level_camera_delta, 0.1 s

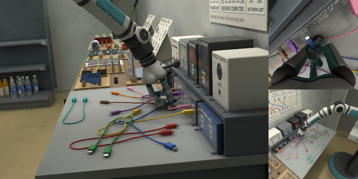R 99 348 1280, 40 91 5, -91 41 -7, 30, tips 0 28 100, 14 -4 148, 12 16 147, -12 17 147, -14 -4 149. Base. Camera 379, -2 23 97, 100 7 0

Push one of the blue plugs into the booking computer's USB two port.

R510501501500500500499i489501494m500500500r500500500l511501495 B500500500
